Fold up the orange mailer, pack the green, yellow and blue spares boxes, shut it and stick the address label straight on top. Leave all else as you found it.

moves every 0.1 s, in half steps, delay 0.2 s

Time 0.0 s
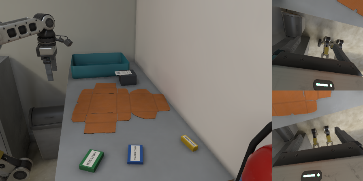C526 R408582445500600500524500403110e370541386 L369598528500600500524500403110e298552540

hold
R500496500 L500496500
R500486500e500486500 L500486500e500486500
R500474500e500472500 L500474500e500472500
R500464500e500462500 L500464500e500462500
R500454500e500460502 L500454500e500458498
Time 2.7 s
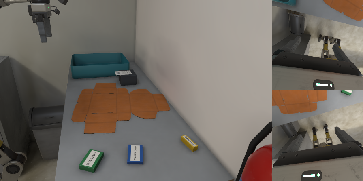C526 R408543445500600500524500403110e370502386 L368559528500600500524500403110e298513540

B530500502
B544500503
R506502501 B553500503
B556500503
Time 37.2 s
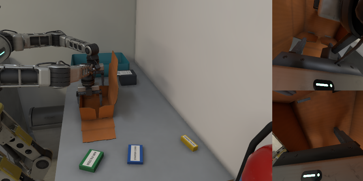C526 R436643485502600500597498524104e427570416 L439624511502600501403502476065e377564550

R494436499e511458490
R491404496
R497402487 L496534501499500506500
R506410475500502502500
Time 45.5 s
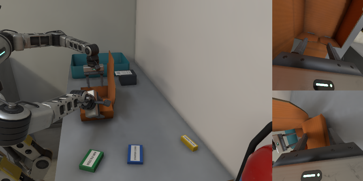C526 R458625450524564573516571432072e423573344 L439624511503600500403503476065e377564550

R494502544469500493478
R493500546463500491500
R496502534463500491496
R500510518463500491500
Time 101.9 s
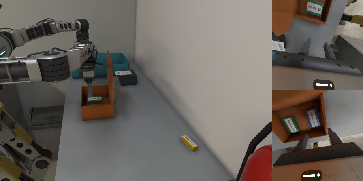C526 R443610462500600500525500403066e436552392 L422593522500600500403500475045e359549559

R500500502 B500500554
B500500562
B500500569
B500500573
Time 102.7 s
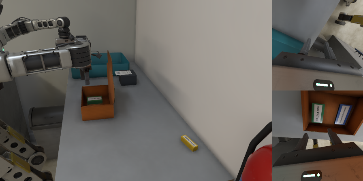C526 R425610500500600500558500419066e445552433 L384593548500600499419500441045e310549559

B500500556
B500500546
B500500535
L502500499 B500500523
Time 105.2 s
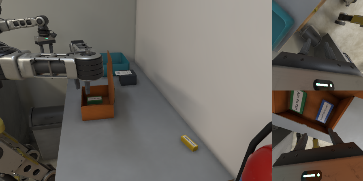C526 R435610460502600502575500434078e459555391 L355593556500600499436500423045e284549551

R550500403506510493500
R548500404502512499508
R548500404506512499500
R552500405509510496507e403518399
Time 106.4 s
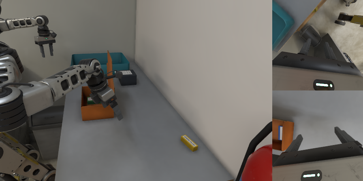C526 R482609417535591521557496418109e424562344 L355593556500600499436500423045e284549551

R612496488512512484500
R611496490512512484500
R613496490512512484500e535502527
R613496490512512484500
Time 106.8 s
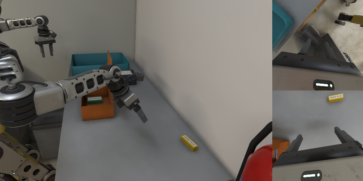C526 R506608414547584525550498413109e431560348 L355593556500600499436500423045e284549551

R613494490512510484500
R611494492510510486500
R609496491506506491500
R605498492
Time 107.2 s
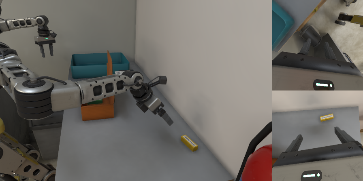C526 R531607411558577527543500410109e439560356 L355593556500600499436500423045e284549551

R592496495
R573496497
R541498500
hold
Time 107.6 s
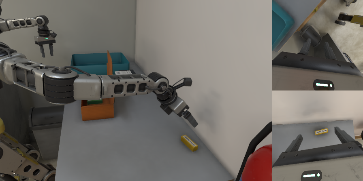C526 R551607409559576528542500409109e450557370 L355593556500600499436500423045e284549551

hold
hold
L500502500
R500508502e500504500 L500508500e500508500
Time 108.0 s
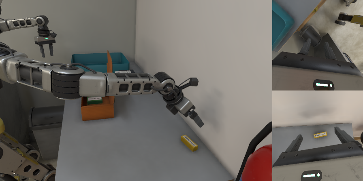C526 R553606409559575528542500409109e451557372 L355593556500600499436500423045e284549551

R500522500e500518500 L500522500e500520500
R501536502e500532500 L500536500e500534500
R502548500e501540502 L500546500e500542500
R500550500e500540500 L500550500e500544500
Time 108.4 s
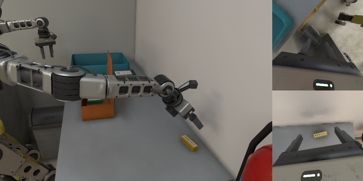C526 R553611409559575528542500409109e452561372 L355598556500600499436500423045e284553551

R500542500e500540500 L500544500e500542500
R500536500e500540500 L500538500e500540500
R500540500e500540500 L500538500e500540500
R500540500e500540500 L500538500e500538500
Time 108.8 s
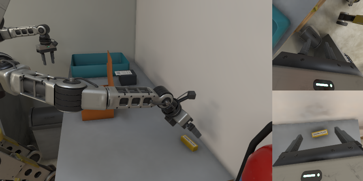C526 R553621409560575528542500409109e452570372 L355608556500600499436500423045e283563551

R500540500e500540500 L500540500e500540500
R500538500e500540498 L500540500e500540500
R500538500e499540498 L500538500e500538500
R500530500e499538498 L500528500e500534500
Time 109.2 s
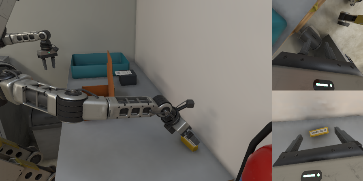C526 R553630409560575528542500409109e452579372 L355617556500600499436500423045e283571551

R500514500e499524498 L500514500e502522500
hold
hold
hold
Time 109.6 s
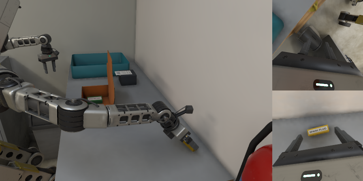C526 R553634409560575528542500409109e452584372 L355621556500600499436500423045e284576551

hold
R505512503500498500497
R511520505500496500496
R515524506
R517524506500498500497
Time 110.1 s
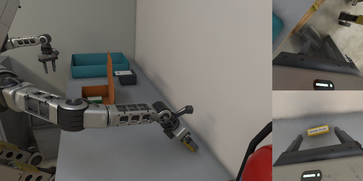C526 R553635410559575528543500410105e453584374 L355621556500600499436500423045e284576551

R515520506
R513516505500500500497
R507508504
hold
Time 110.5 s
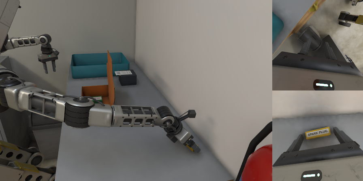C526 R557640411559575529544500410099e455586380 L355621556500600499436500423045e284576551

hold
R500500500500500500497
R500500500500500500496
hold
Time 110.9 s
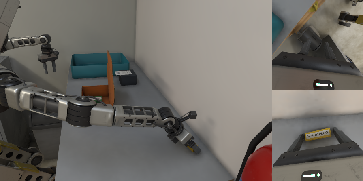C526 R557641411559575529544500410096e456586381 L355621556500600499436500423045e284576551

R500500500500500500497
hold
R500500500500500500497
hold
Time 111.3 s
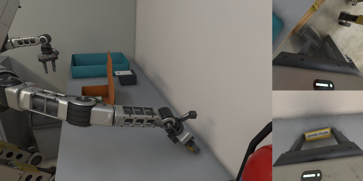C526 R557641411559575529544500410092e456586381 L355621556500600499436500423045e284576551

R500502500500500500497
hold
R500500500500500500497
hold
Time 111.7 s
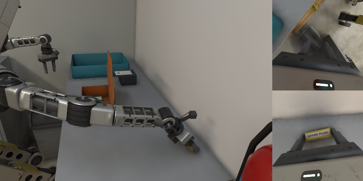C526 R557641411559575529544500410086e456586381 L355621556500600499436500423045e284576551

R500500500500500500497
hold
R500500500500500500497
hold
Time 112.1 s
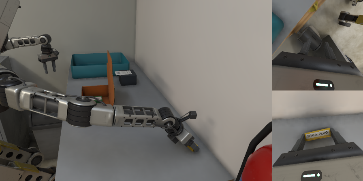C526 R557641411559575529544500410080e456586381 L355621556500600499436500423045e284576551

hold
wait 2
R500496500 L500496500
R500486500e500482498 L500486500e500486500
R500470500e500466498 L500470500e500470500
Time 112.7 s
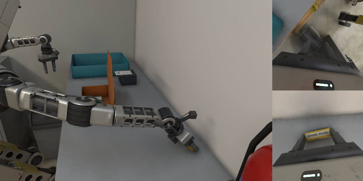C526 R557641411559575529544500410079e456586381 L355621556500600499436500423045e284576551

R500456500e499458498 L500458500e500460500
R498450500e499456496 L500448500e502456500
R500450500e499456498 L500450500e500454500
R500454500e500456500 L500456500e500456500
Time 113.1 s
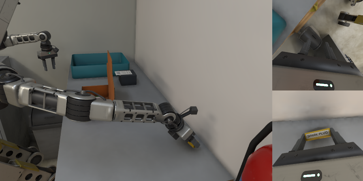C526 R557633411559575529544500410079e455578380 L355613556500600499436500423045e284568551

R500458500e500456500 L500458500e500458500
R500458500e500456500 L500458500e500458500
R500460500e500458500 L500462500e500458500
R500460500e500460500 L500462500e500458500
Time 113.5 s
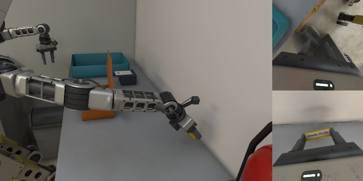C526 R557623411559576529544500410079e455568380 L355603556500600499436500423045e284558551

R500462500e500460500 L500462500e500460500
R500470498e500462502 L500470500e498464500
R500484500e501476502 L500486500e498478500
L500496500
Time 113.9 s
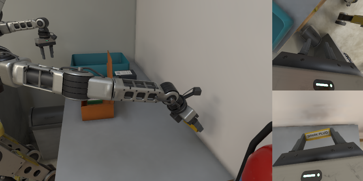C526 R557614411559575529544500410079e455559380 L355594556500600499436500423045e284550551

hold
hold
hold
R477490501
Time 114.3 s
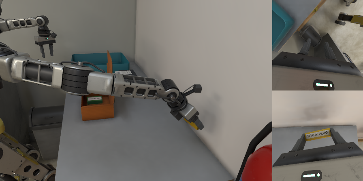C526 R557613411559576529544500410079e456558381 L355593556500600499436500423045e284549550

R452484505
R425488505
R405496508
R395500508
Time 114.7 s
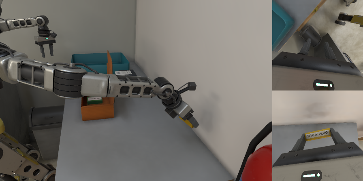C526 R548611412559575529544500410079e450558369 L355593556500600499436500423045e284549550

R393498509e441512430
R390500511
R389502510500496502500
R387502508495482503500
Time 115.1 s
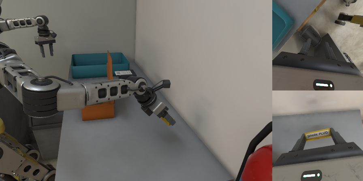C526 R524611414559575529544500410079e436561353 L355593556500600499436500423045e284548550

R387502508493470504500
R387502510490464506500e441508463
R385502509490460506500
R385502509490460506500
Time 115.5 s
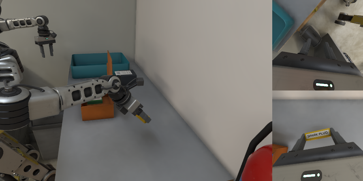C526 R500611416552578536560497420079e423563343 L355593556500600499436500423045e284548550

R385502509490462506500
R387502510490462506500e445500479
R389502510492462506500
R399502517495464513500
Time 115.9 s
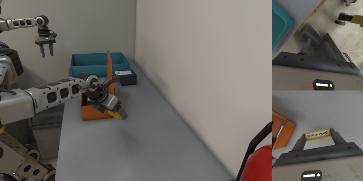C526 R475611418538582543580494440079e410562337 L355593556500600499436500423045e284548550

R414502531497466522500
R435502556495466521500e550494514
R452502579492466515500e591496534
R465502596491464504500e613494552
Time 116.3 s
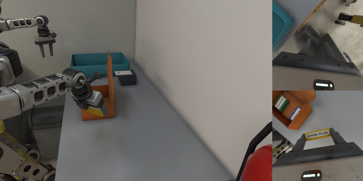C526 R456611426517586547593503462079e410561337 L355593556500600499436500423045e284548550

R471502602491464496500
R475500603494466492500
R475498603497466489500
R475498603496464493500
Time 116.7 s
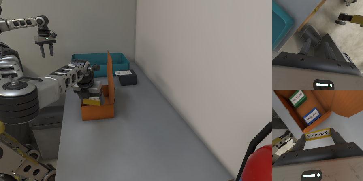C526 R449611447505589544599500488079e435559352 L355593556500600499436500423045e284548550

R475500605494464501500
R475500605493466504500
R476502599493470504500e552488619
R482514582498480501500e534494599
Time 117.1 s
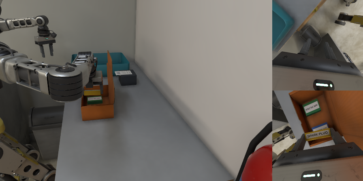C526 R444611470495591540599499515079e454557377 L355593556500600500436500423045e284548550

R490524559e519502568
R495518530e506502534
R500506510
hold
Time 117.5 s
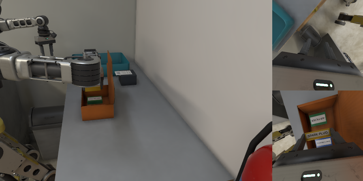C526 R441615484491592538597500524079e459556392 L355593556500600499436500423045e284548550

hold
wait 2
R500500498
hold
R500500498
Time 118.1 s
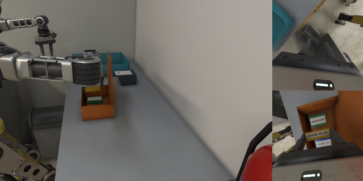C526 R441615484491592539597500523079e459556392 L355593556500600499436500423045e284548550

hold
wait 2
R506522501
R510544502
R512564503
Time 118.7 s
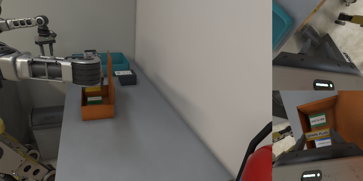C526 R442617484491592539597499523079e459557392 L355593556500600499436500423045e284548550

R514572501
R510568500
R504560501
R502546500
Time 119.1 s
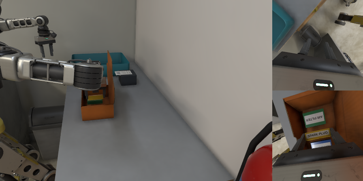C526 R444631484491592538597500524079e459562394 L355593556500600499436500423045e284548550

R500534500
R500522498
R501512496500500500510
hold
